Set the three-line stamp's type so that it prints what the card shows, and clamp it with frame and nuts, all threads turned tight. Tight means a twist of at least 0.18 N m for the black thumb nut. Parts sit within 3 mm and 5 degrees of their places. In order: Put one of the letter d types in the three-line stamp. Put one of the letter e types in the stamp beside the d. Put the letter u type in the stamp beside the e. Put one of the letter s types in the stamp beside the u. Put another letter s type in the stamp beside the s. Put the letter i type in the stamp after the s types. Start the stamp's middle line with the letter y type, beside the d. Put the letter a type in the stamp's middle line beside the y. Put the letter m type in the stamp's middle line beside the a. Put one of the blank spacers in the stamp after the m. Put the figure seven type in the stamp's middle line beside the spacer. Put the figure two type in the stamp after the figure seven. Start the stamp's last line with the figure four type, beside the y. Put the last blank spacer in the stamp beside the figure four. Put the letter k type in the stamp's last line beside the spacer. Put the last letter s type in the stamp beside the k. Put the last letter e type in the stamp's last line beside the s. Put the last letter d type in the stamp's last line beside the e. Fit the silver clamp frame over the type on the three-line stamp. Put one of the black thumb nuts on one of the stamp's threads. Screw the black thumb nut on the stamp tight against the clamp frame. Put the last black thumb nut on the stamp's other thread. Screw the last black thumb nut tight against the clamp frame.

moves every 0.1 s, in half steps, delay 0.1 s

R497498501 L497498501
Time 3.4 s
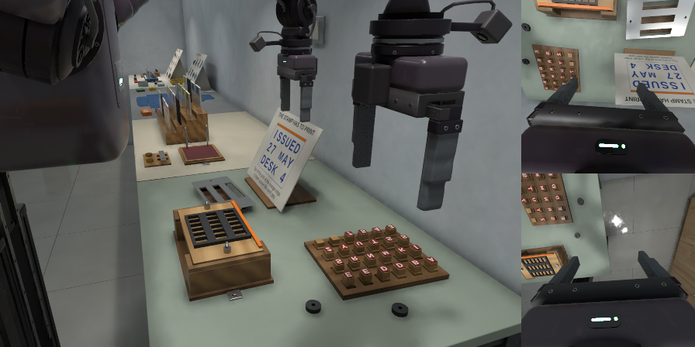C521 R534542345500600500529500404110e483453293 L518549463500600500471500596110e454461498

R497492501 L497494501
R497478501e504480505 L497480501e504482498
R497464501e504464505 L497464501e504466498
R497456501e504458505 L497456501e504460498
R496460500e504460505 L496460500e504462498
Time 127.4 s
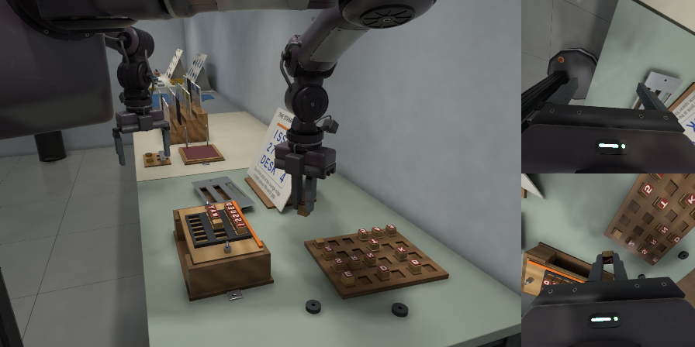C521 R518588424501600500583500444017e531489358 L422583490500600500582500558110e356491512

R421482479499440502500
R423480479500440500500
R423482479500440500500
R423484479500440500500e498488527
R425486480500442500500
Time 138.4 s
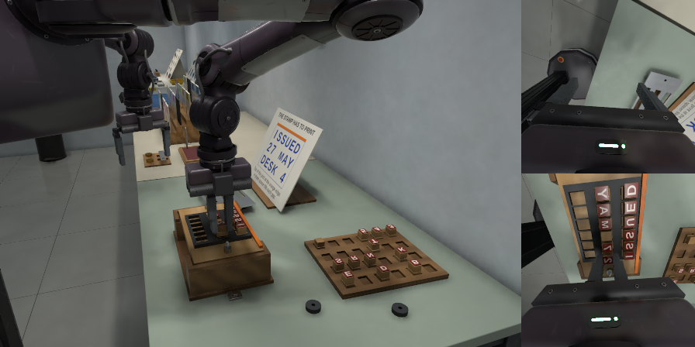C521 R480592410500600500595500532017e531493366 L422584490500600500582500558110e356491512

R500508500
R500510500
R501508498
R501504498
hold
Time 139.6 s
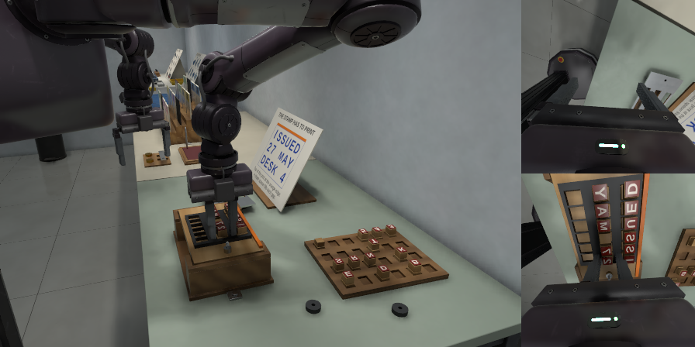C521 R481594410500600500595500532028e531494366 L422584490500600500582500558110e356491512

R499492498
R499478498
R504466499
R516458503500502500500e502470486
R538464511500514500500e501472475
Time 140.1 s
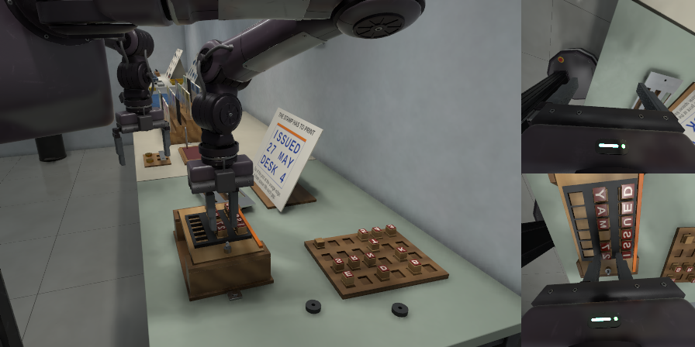C521 R482589410500600500595500532028e531492365 L422584490500600500582500558110e356491512

R567480520500532500500e500480465
R589494524500548500500e501492461 Le504498501
R596504526500560500500e500502471
R596512526500564500500e501504484
R596514528500564500500e501508496
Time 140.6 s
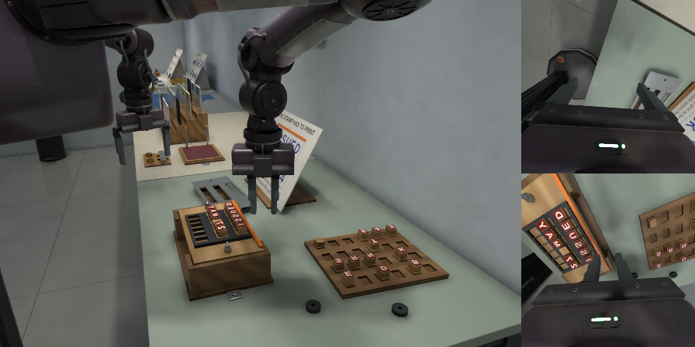C521 R503586417500600500600500492028e531488356 L422584490500600500582500558110e356491512

R595512530501564498500e501506502
R594514528501564498500
R596512528501564498500
R596510528501564498500
R596512528500564500500
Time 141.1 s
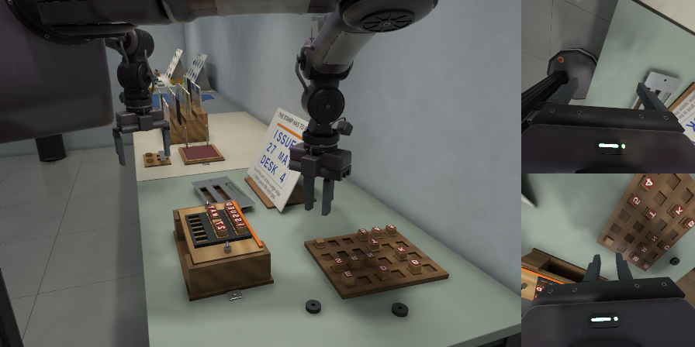C521 R530590425500600500576500435028e531490357 L422584490500600500582500558110e356491512

R594512528502564501500
R590514527502558499500e498512549
R586518525501550498500
R571524521501536498500
R550536515501518498500
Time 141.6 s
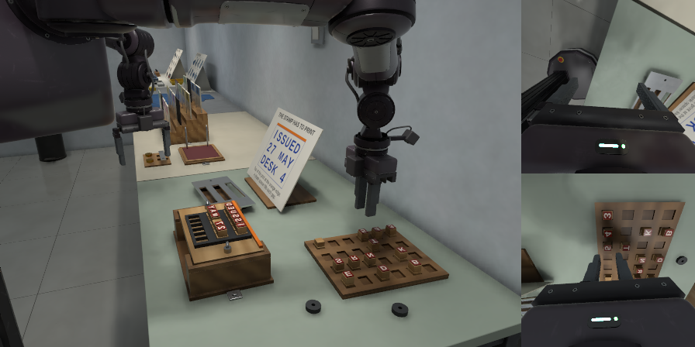C521 R555595433499600500531500405028e530494368 L422584490500600500582500558110e356490512

R531536507
R512528501
R501518498
R496508499
hold
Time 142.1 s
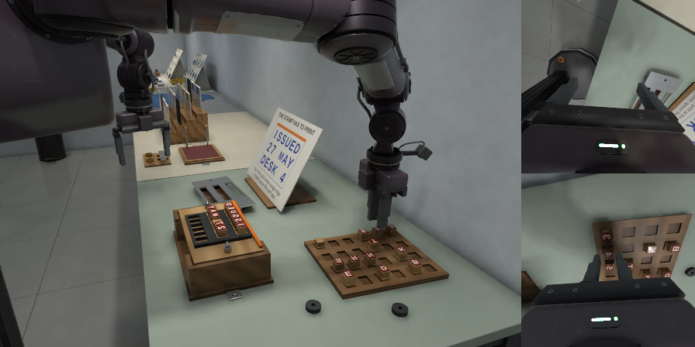C521 R561602435500600500527500404028e528500376 L422584490500600500582500558110e356490512

hold
hold
hold
R499508496
R499516496
R499522496
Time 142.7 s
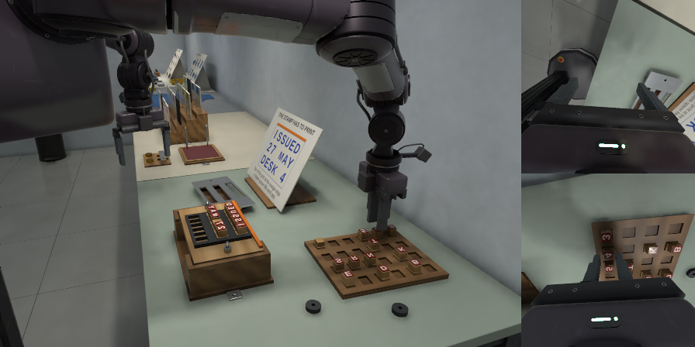C521 R561604434500600500527500404028e528501376 L422584490500600500582500558110e356490512

R499522498
R497518497
R499510498
hold
hold
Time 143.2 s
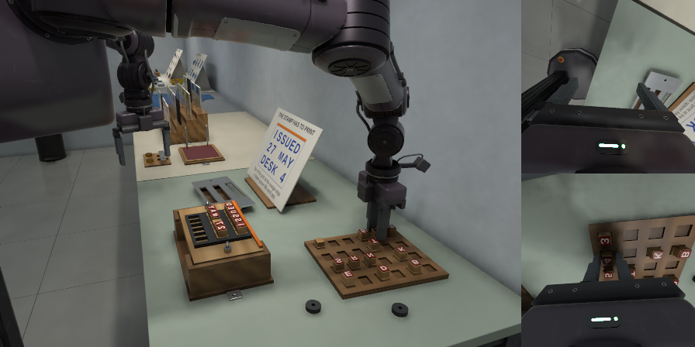C521 R561609434500600500527500404028e527504378 L422584490500600500582500558110e356490512

hold
R499498498500500500472
hold
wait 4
R499492498
R499480498
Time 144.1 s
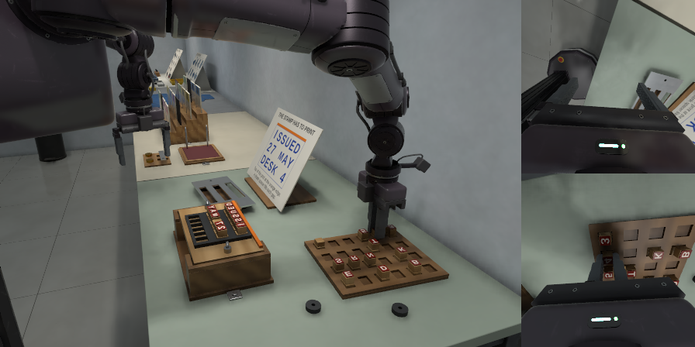C521 R561609434500600500527500404017e527504378 L422584490500600500582500558110e356490512

R492462498
R484444497
R462438495500492500500e510462472
R435442495500476500500e510460467
R411456492499460502500e507472469
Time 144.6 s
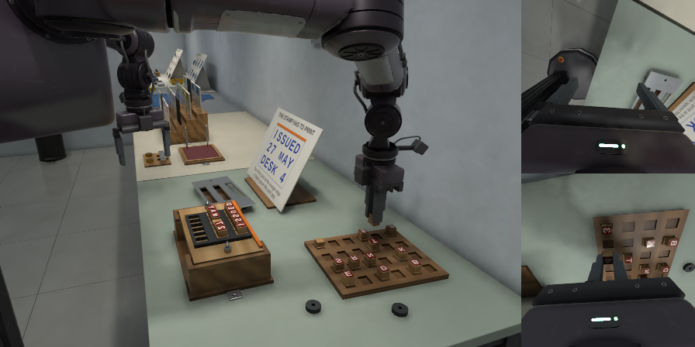C521 R557598434500600500530500405017e529497372 L422584490500600500582500558110e356491512

R396468492499446502500e506478479
R388478492500440500500
R383480493500438500500
R383482493499438502500
R385482493499438502500
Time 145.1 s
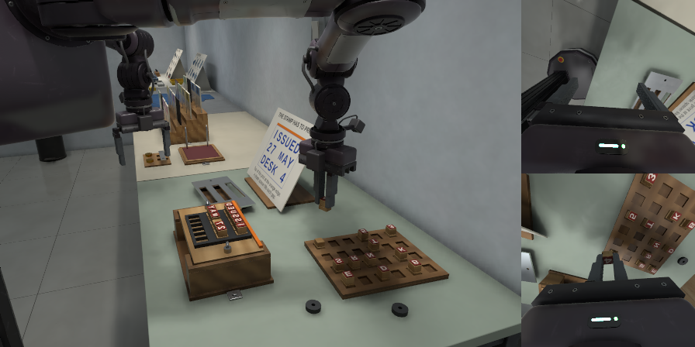C521 R529589433501600501572500431017e531491364 L422584490500600500582500558110e356491512

R385482493500438500500e496484526
R385480493498438499500
R384480491498438499500
R386482491499440502500
R387482494501440502500e481478565
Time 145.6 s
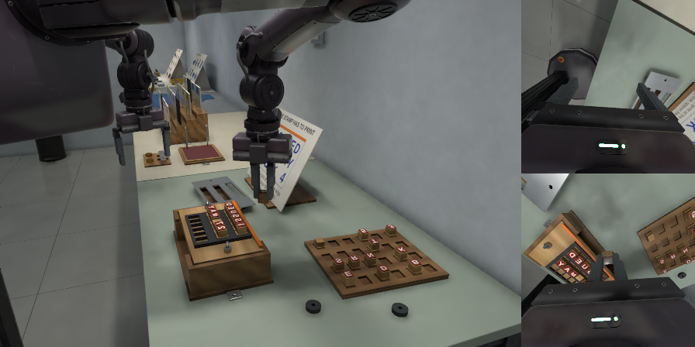C521 R497584431501600500599499484017e530488372 L422584490500600500582500558110e356491512

R388484492500440500500e475466578
R396492492500452500500e468482580
R412506493499472502500
R437522494499486502500
R466538494
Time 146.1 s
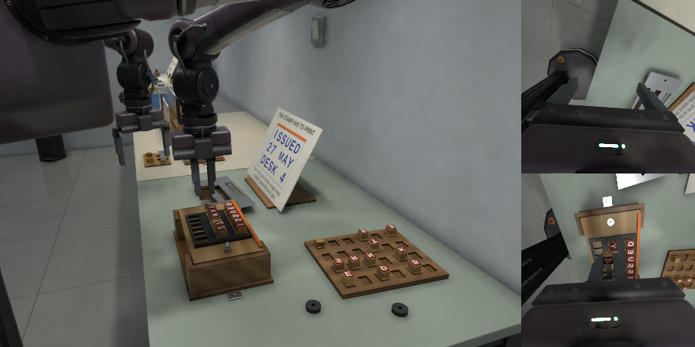C521 R468582430500600500595500530017e523484391 L422584491500600500582500558110e356491512

R488540497
R496530499
R499518498
R501508498
hold
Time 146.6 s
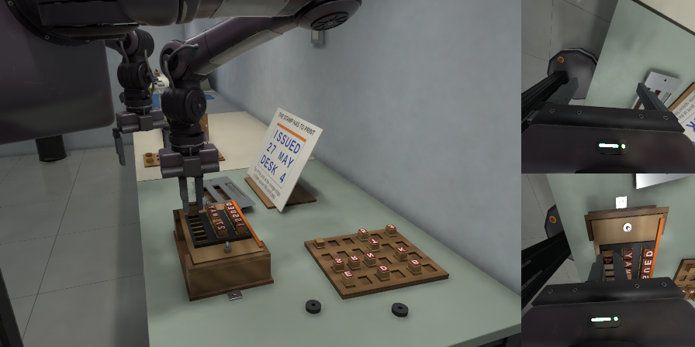C521 R464591429500600500595500532017e521490396 L422584490500600500582500558110e356491512

hold
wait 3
R499500498
R499502498
R499506498
R501508498
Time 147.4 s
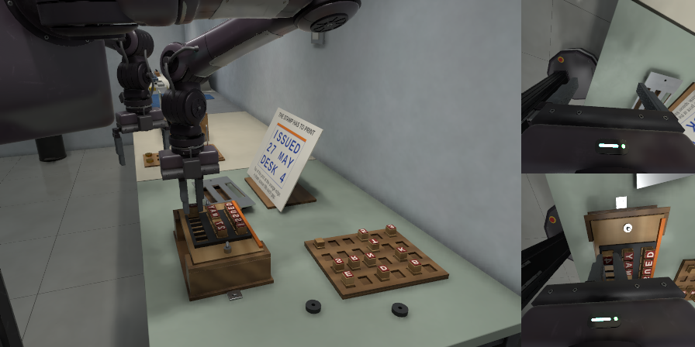C521 R463591429500600500595500532017e521491396 L422584490500600500582500558110e356491512

R501510498
R501510498
R501510498
hold
hold
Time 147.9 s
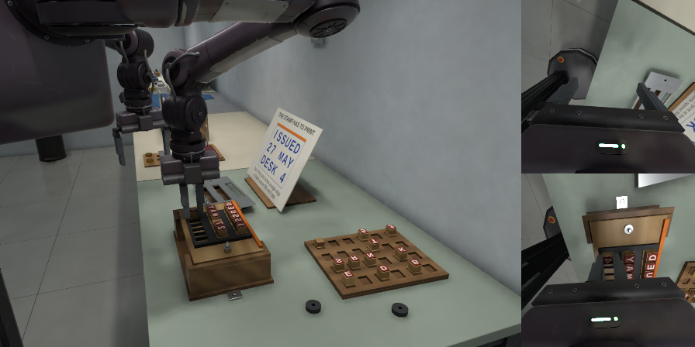C521 R464594429500600500595500532017e521492396 L422584490500600500582500558110e356491512

hold
hold
hold
hold
hold
R501500498500500500511
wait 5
R499498496
R499490496
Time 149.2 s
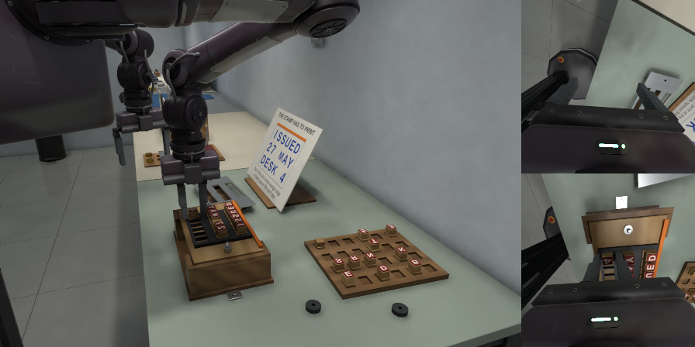C521 R464594430500600500595500532028e521492396 L422584490500600500582500558110e356491512

R501478498
R507464498
R516454496500504500500
R535460494500518500500
R560472495500538500500
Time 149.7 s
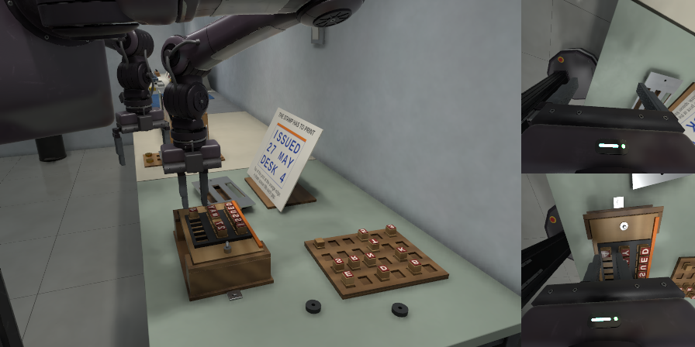C521 R465587429500600500595500531028e522488394 L422584490500600500582500558110e356491512

R575484493500552500500
R579494492500560500500e524494434
R579500492500562500500e518498439
R579504492500562500500e516504440
R579508492501562498500e511508449
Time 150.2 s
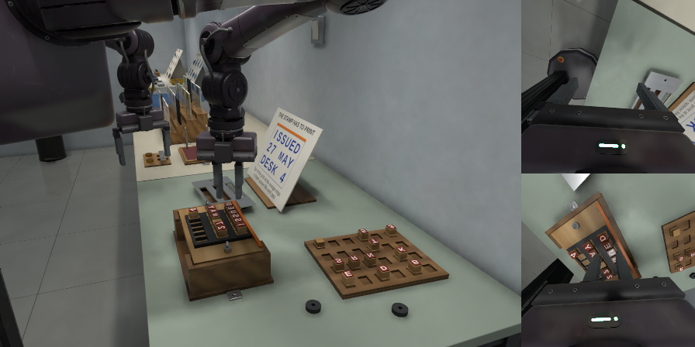C521 R485583428500600500599500483028e529486376 L422584490500600500582500558110e356491512

R579512494501562498500e509508455
R577516494500562500500e504514464
R577520494500564500500e503514468
R575520493501562498500e505514470
R574522495501562498500e505514476
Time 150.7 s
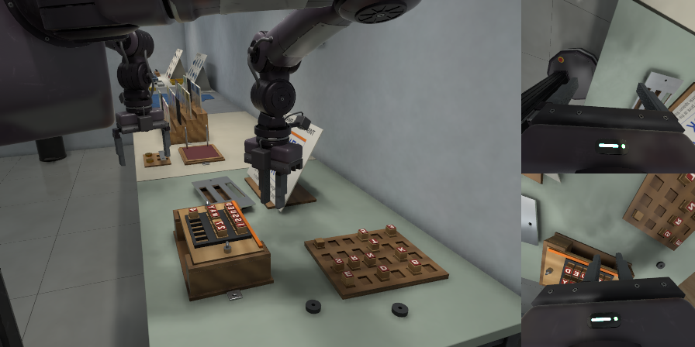C521 R507587427500600500571500430028e531489364 L422584490500600500582500558110e356491512

R571530494500558500500e500518487
R565532492500550500500e500520492
R554534495502534499500e500516500
R538542497501516498500e499520504
R521540498500506500500e499522512
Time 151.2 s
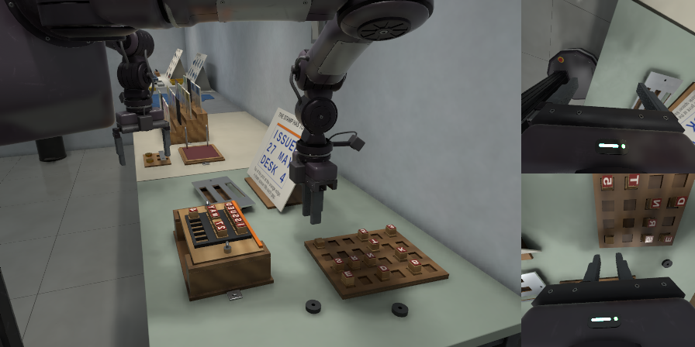C521 R526596425500600500529500404028e531493359 L422583490500600500582500558110e356491512

R507530498e499518512
R501516498e499510510
hold
R499500498
hold
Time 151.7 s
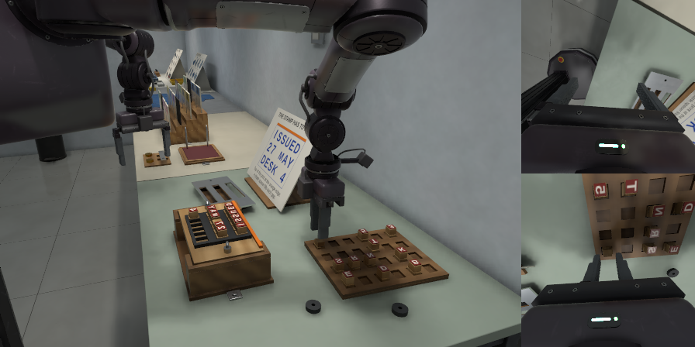C521 R529603425500600500527500404028e531496361 L422584490500600500582500558110e356491512

hold
R500500500
R498508499
R496516499
R498522499
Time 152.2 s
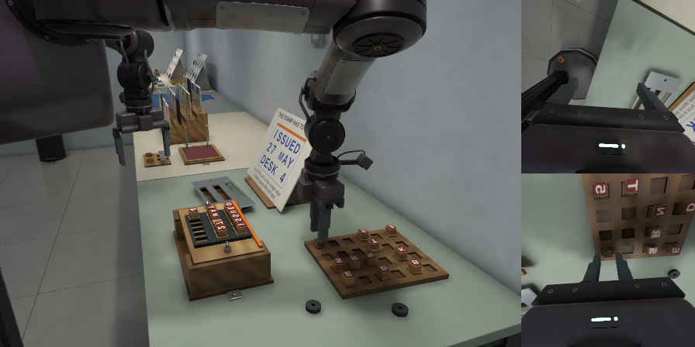C521 R529604425500600500527500404028e531497361 L422584490500600500582500558110e356491512

R498522499
R499518498e498522501
R499510498e498518499
Re499510498
hold
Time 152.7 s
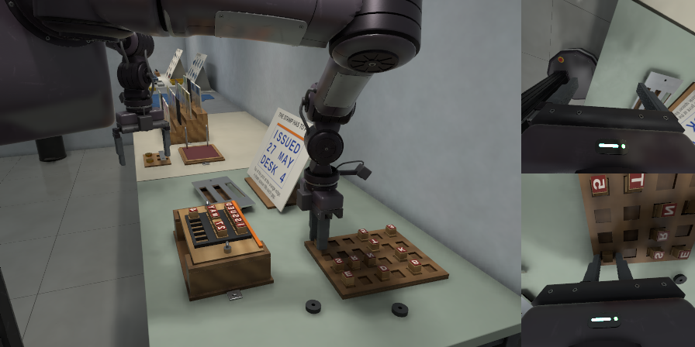C521 R528609425500600500527500404028e530501362 L422584490500600500582500558110e356491512

hold
hold
R499500498500500500472
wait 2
R500498500
hold
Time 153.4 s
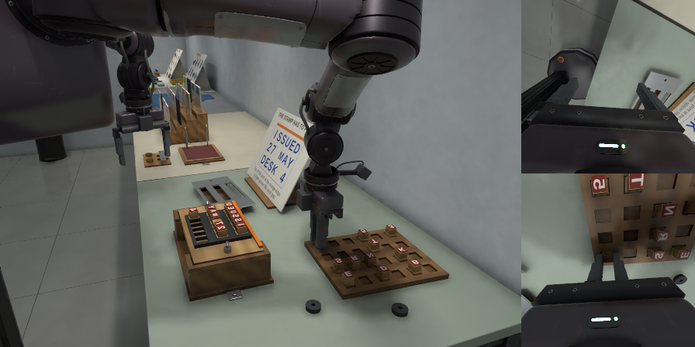C521 R528609425500600500527500404017e530502361 L422584490500600500582500558110e356491512

hold
R499492498
R499482498
R494464498
R488446499500498500500
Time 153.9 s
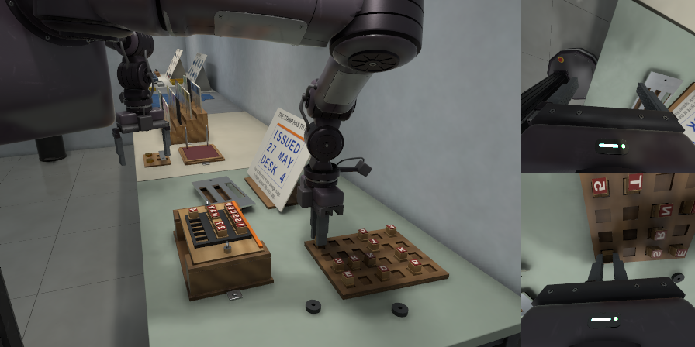C521 R528606425500600500527500404017e530501361 L422584490500600500582500558110e356491512

R473440498500486500500
R453446497500468500500
R440454497500454500500e502472509
R434464499500446500500e500478513
R430474498498442499500e501488519
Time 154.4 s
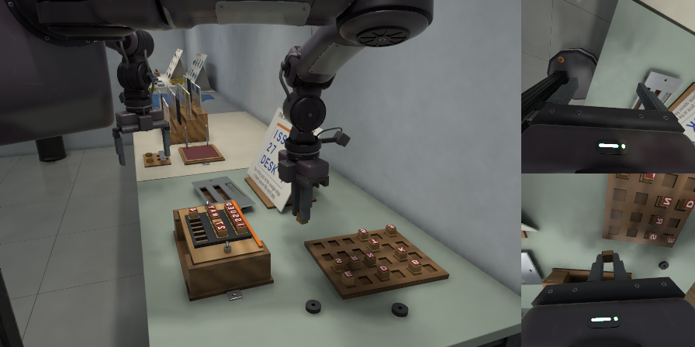C521 R517592425500600501552500415017e531494358 L422584490500600500582500558110e356491512

R428482497500440500500e499490525
R428482497500440500500
R428480497500440500500
R428482497500442500500
R428482497500442500500
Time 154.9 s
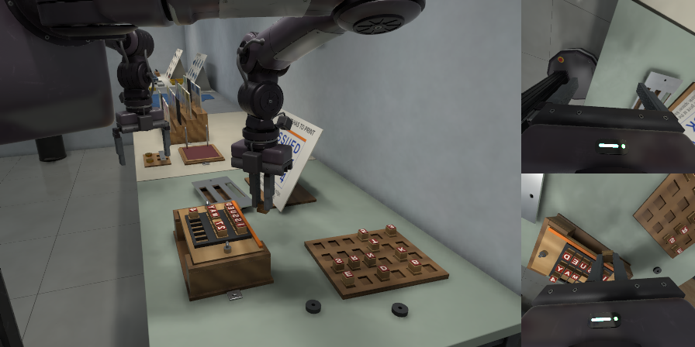C521 R497587425500600500590500457017e531491364 L422584490500600500582500558110e356491512

R428482497500440500500e492474550
R428482497499440502500e487460557
R430484498500442500500e486470556
R430488496500444500500
R432494497500454500500
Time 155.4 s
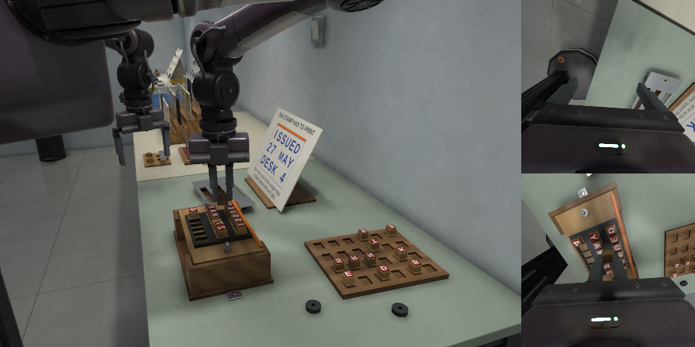C521 R478582425501600501599499512017e528485378 L422584490500600500582500558110e356491512

R436504498500470500500
R451520498499484502500
R474536496499494502500
R490538497500498500500
R497528497
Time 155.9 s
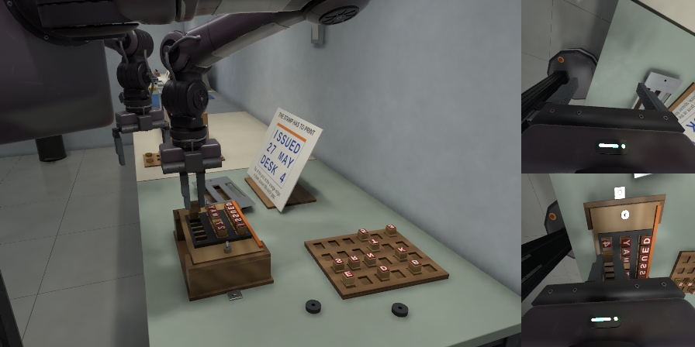C521 R465588425500600500595500532017e523488391 L422584491500600500582500558110e356491512

R499518498
hold
hold
hold
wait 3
R501500496
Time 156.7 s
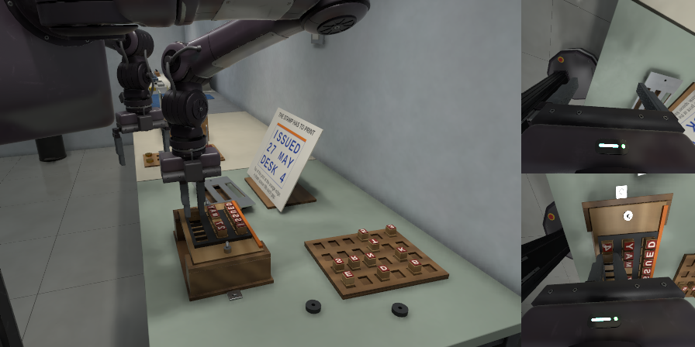C521 R465591425500600500595500533017e523491392 L422584490500600500582500558110e356491512

hold
hold
hold
R501502498
R501504498
R501506498
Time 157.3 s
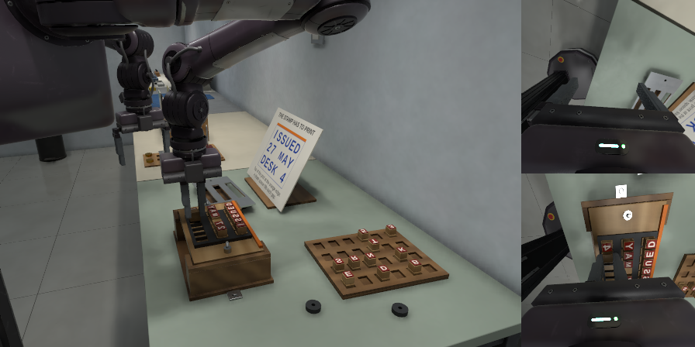C521 R465591425500600500595500533017e523492392 L422584490500600500582500558110e356491512

R501508498
R501510498
R501510498e499498504
R501508498e501498502
hold
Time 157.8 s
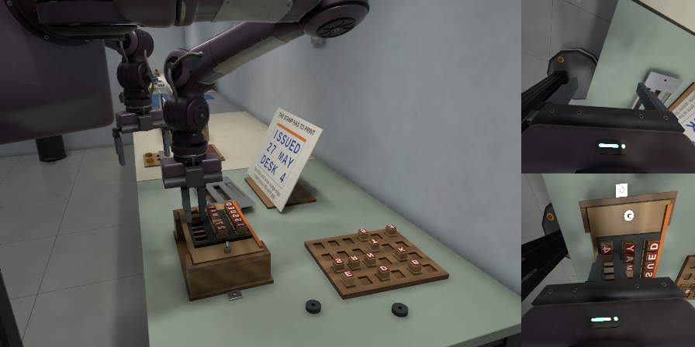C521 R465594425500600500595500533017e523492392 L422584490500600500582500558110e356491512

hold
hold
R501500498500500500511
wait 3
R501500498
hold
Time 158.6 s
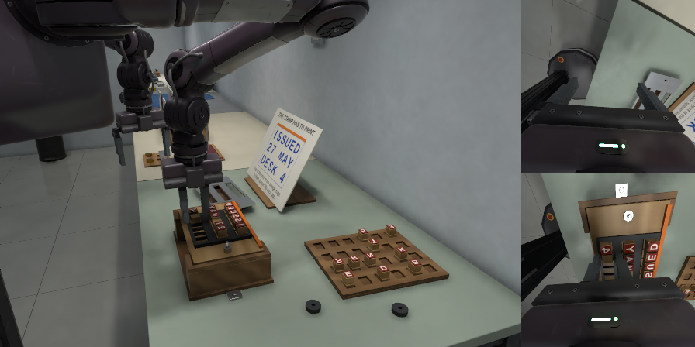C521 R466594425500600500595500533028e523493392 L422584490500600500582500558110e356491512

R499492498
R499480498
R505468497
R513458498500502500500
R533462493500508500500
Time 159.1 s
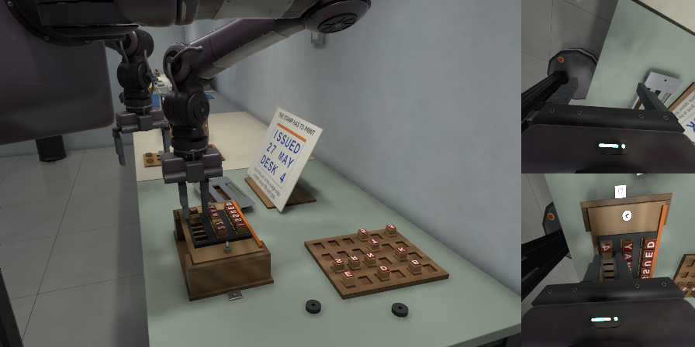C521 R466590425500600500595500533028e523490391 L422584490500600500582500558110e356491512

R564476490500520500500
R589490487500534500500
R608502486500550500500e526494405
R615510486500558500500e518498411
R615512486500560500500e511502420
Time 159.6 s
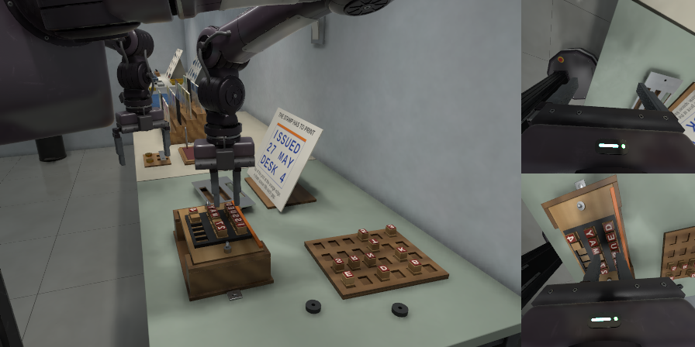C521 R485585423500600500600500507028e529486372 L422584490500600500582500558110e356491512

R615512484501560498500e505504433
R617512486501562498500
R615514486500562500500
R615512484500560500500
R615510486501560498500
